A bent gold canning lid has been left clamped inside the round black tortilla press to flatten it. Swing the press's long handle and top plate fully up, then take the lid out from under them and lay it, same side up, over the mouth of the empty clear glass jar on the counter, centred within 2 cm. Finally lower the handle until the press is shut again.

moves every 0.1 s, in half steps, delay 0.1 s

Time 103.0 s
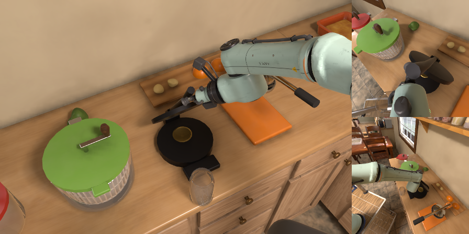C549 R498656401419553525525493597040e573576322

R454450578504502507500
R453458582503500509500
R452466586503500509500
R451474588503500509500
R451482588503500511500
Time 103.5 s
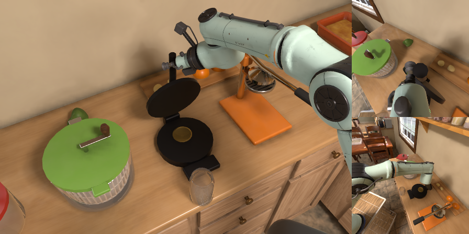C549 R484645425415546527526492596040e565587333

R454492591503502511500
R455498589505502512500
R460504580505500510500
R468508566503500509500
R478506546
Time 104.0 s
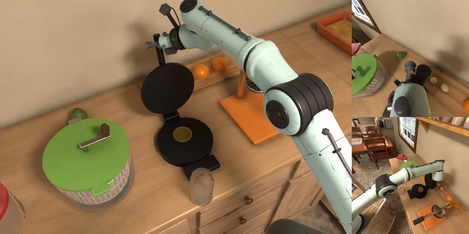C549 R471644449411537528526492596040e554612350

R488504528503500505500
R495500511
hold
hold
hold
hold
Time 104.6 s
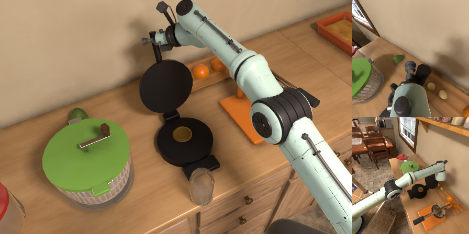C549 R468645454410535528527492596040e551627356

R503498497
hold
R503496497
hold
hold
R514502475500496492500
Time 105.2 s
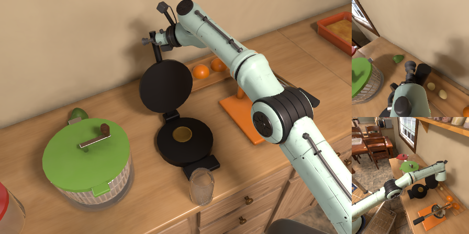C549 R469645454410534528527492596040e551627356

R529510452501492484500
R541514433503486476500
R547524426503484470500e507422454
R546528430501482467500
R538534440501482467500
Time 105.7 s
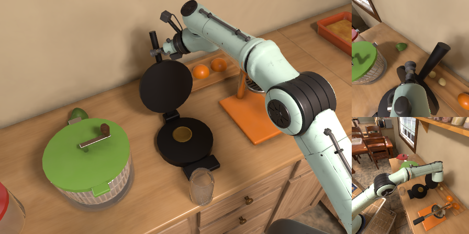C549 R477650441415549521516486598040e555608347

R533540451501482467500
R527544458502482465500
R527546466504482466500
R524546468503482468500
R523546471501484467500
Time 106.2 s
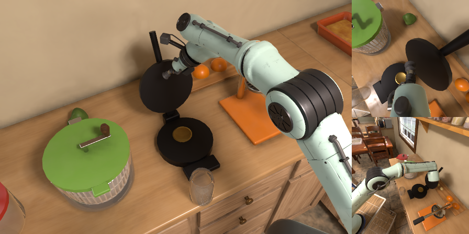C549 R486662429432573509494482598040e551602340

R521548473501484467500
R521548471501482467500
R523548471503482468500
R521548471503482468500
R521550473503484468500
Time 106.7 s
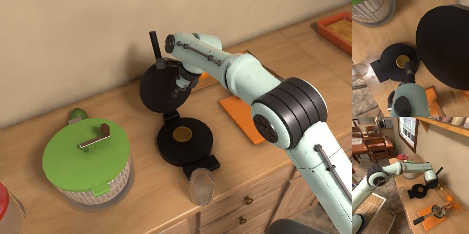C549 R492676422457590502473485595040e544604337

R520552475503484468500
R517558478501482467500
R511566484501484467500
R505570491503484470500
R504558495503488476500
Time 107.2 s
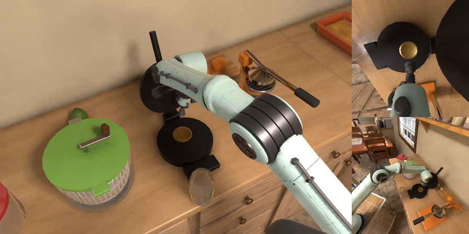C549 R497693416487599499454495589040e534612334

R501540496503492484500
R501520496
R501504496501498498500
hold
hold
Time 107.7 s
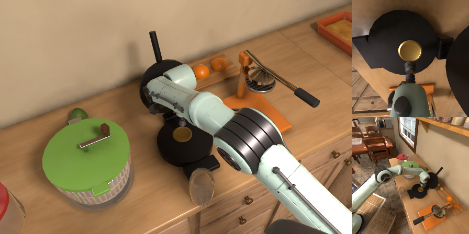C549 R497703416500600500448500585040e529620335

R499524496500502500460e490516499
R500548494e485528502
R499554496
R501548498
R501538496
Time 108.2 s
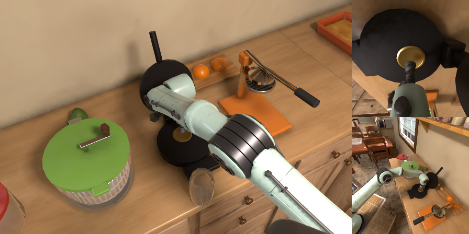C549 R496713415500600500448501586000e527625335

R501524496
R501510496
hold
hold
R503480497
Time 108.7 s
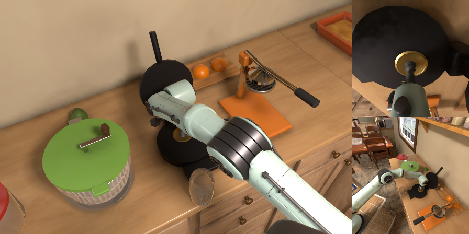C549 R496717415500600500448500586000e526628336

R504456493
R506428485
R512412474
R515404465
R519408458
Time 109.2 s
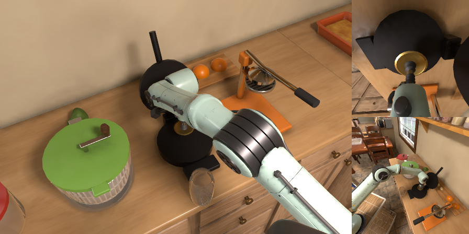C549 R499701411500600500448500586000e528617332

R528422441
R535440425
R540462414
R544478407
R543486404
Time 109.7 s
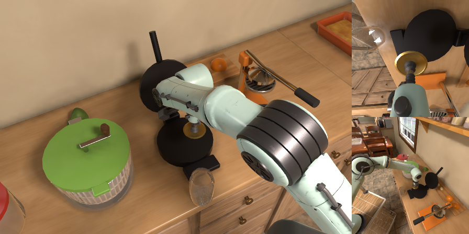C549 R508685392500600500448500586000e535594315

R542486406
R542488408e530450434
R540490414
R531492432
R522492454
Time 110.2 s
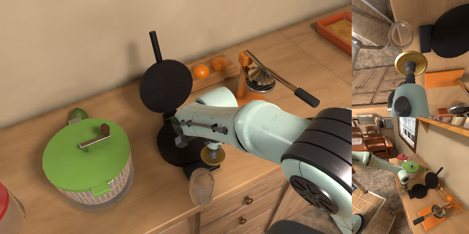C549 R519682367500600500448500586000e544579297

R511496476
hold
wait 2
R501498498
hold
R489504495
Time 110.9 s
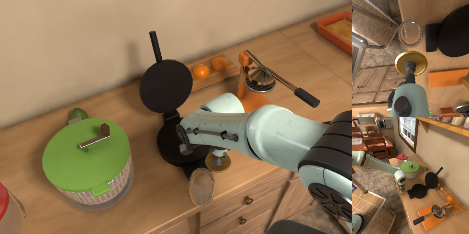C549 R521681363500600500448500586000e547576293

R469516487
R453528482
R452536480
R463538485
R481538492
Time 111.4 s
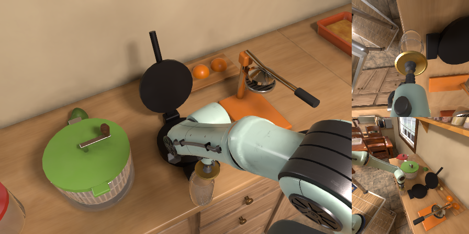C549 R513687359500600500448501586000e541580292

R497534497500500500530
R501526498
R501514498
R502504499
hold
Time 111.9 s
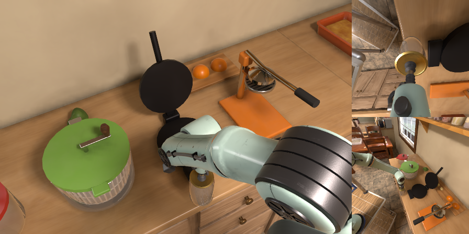C549 R510695358501600500448501586040e536584294

hold
hold
R501500498
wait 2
R501474498503500503500
R500450500508500509500
R497442503516500515500
R492446506523500521500
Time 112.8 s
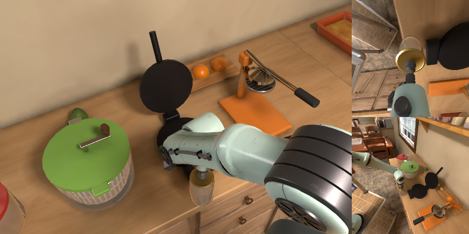C549 R510690359497600503448496586040e540580292

R490458512524500524500
R487472517526500524500
R484476520526500524500
R484478518526498524500
R485478516526498524500
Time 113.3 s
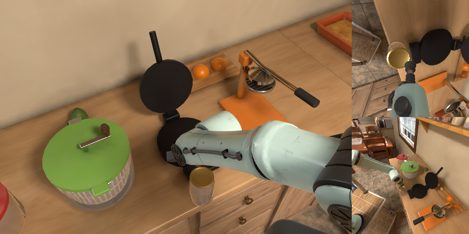C549 R507680363476594525452466581040e550573287

R484478518526500524500
R486480519526500524500
R485480516526500524500
R487478517526500524500
R487478517527500522500
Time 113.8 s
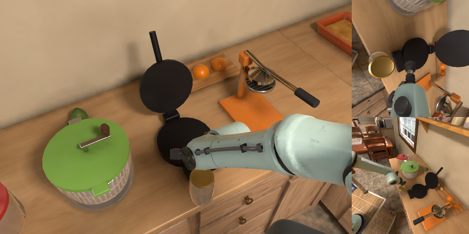C549 R503675368457579545462440570040e557570290

R487478517526500524500
R484478518528498525500
R484478518528498525500
R483478516526500524500
R484478518526500524500
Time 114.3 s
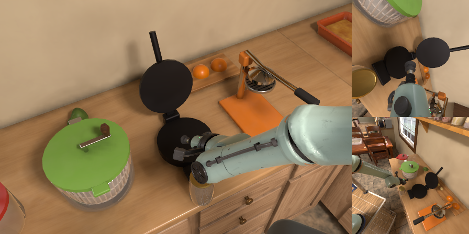C549 R498669374440550563480415549040e563570299

R484480520526500524500
R482476526526502524500
R478474533526504524500
R474472546527510522500
R469470564523518519500
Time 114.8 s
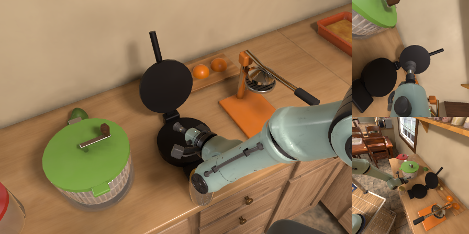C549 R493663382434519572502404527040e558575307

R467472578514526510500
R466474588504532501500
R465474590500534500500e457532512
R467474592498536499500
R465474590499536498500
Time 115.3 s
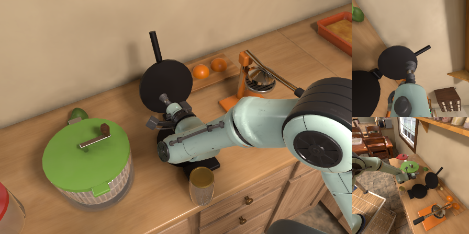C549 R484656405453505588515402513040e547584314

R465476590499536498500
R463476589496534499500
R465474590496534499500
R468472588499534498500
R467474582499532498500
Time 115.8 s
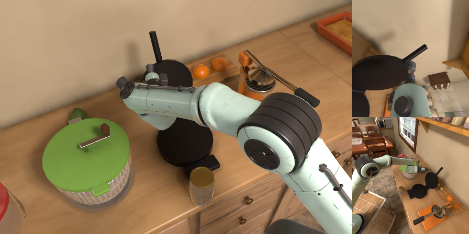C549 R473649431486508599517402510040e535600324

R476480566500524500500
R485484544500516500500
R494488521500508500500
hold
hold
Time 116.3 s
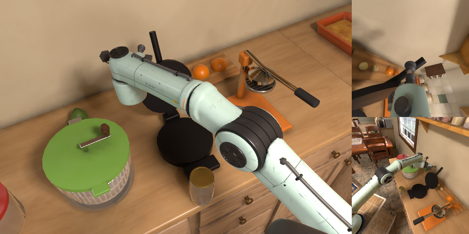C549 R467646447507509599518402508040e530621337

hold
R504498520
R509500547
R511500553
R512498543
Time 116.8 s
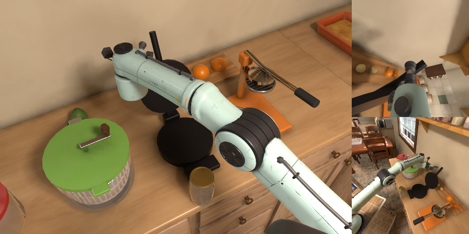C549 R468646452507509599518402508040e531626340

R520494523
R526490497
R528484469500500500500
R535480446498502499500
R542478423496500501500
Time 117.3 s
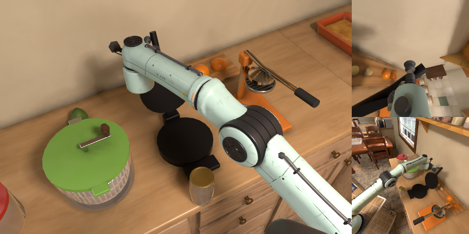C549 R473645456506509599518402508040e533624342

R547484410
R550492402496498499500
R548502402496496499500
R544510407496494501500e523430436
R542516414498494501500
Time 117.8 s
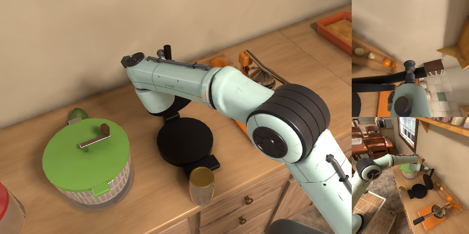C549 R485643432504512599518402511040e541595324

R532520428500492500500
R526520441504490499500
R517520455513484500500
R509520463518476501500
R505518468516470503500
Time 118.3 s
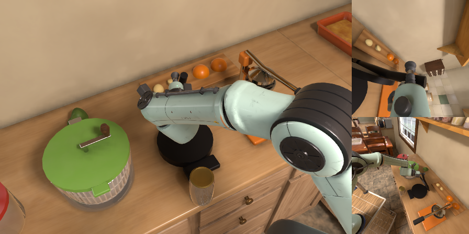C549 R494648414493508599517402510040e545585313

R504516472510466503500
R504516472506466502500
R505516470504464501500
R507518471500464500500
R508520471497464497500
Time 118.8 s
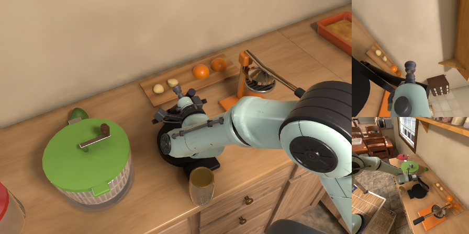C549 R495654406462499592516402506040e548582312

R509520469497464497500
R512520468497464497500
R514524467496464493500
R517528463497466489500e520494510
R522532461501468484500e515496506
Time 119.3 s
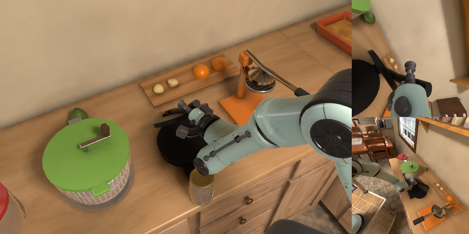C549 R497661397433505574509401514040e555580315

R525538459502470478500
R525542459502472478500
R524546461502472478500
R525550464502472478500
R524554468502470478500
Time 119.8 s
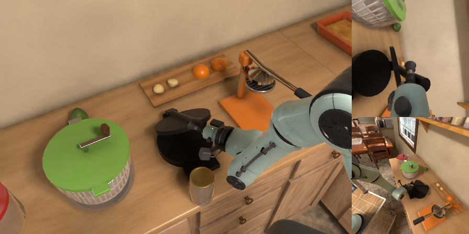C549 R504672386418519554486402513040e559579318

R525556472503470476500
R524558474503472476500e499516525
R523560478502472478500e496520528
R523562480502472478500e497524532
R522564483502472478500e497526532
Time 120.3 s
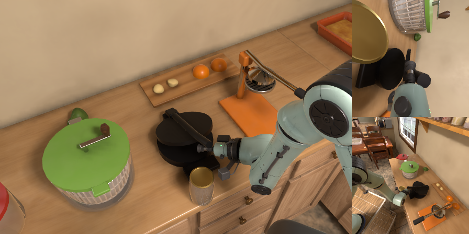C549 R510689378412536531463407503040e559584325

R519566485503472476500e492530533
R516566488502472478500e488532532
R511564491502474480500
R506554493502482486500
R506542495500490492500
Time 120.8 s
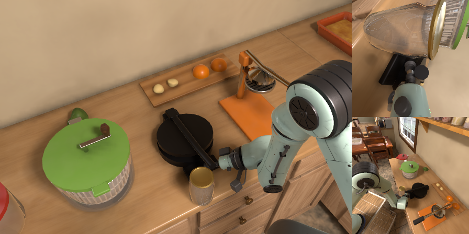C549 R515708374416554509445417489040e556592334

R507532498
R508522500501500498500
R504510499501500498500
hold
hold
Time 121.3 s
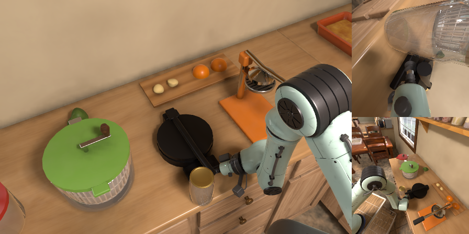C549 R516716374418557505443419487040e555598339

hold
hold
R501500498
hold
R500498500
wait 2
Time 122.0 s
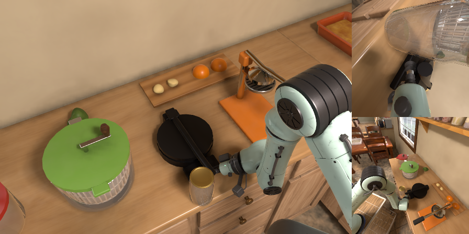C549 R516716374418557505442419487040e555598339

R519486499
R539472501
R541454510e532466484
R532438520e535458475
R515424527e537452467
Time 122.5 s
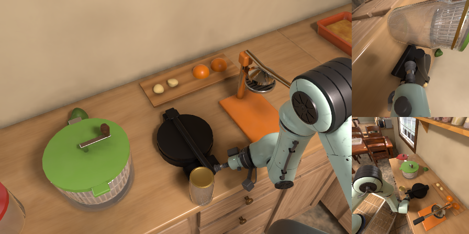C549 R523709376418557505442419487040e560593337

R499416533e534454464
R490416535e529460465
R490424533e524468469
R493440525
R495458517
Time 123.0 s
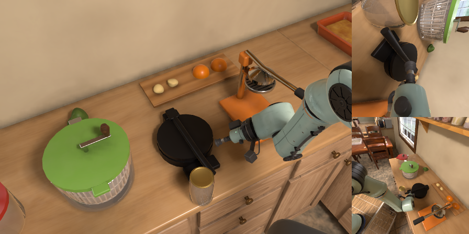C549 R523689385418558505442419487040e568582328

R498476508
hold
hold
hold
hold
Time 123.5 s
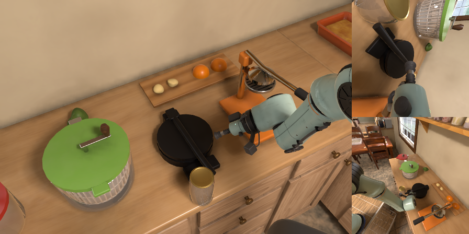C549 R522684387418557505442419487040e570580326

hold
hold
hold
hold
hold
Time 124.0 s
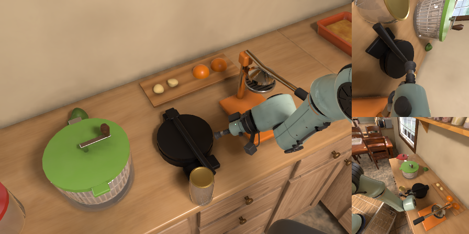C549 R522684387418557505442419487040e570580326

done
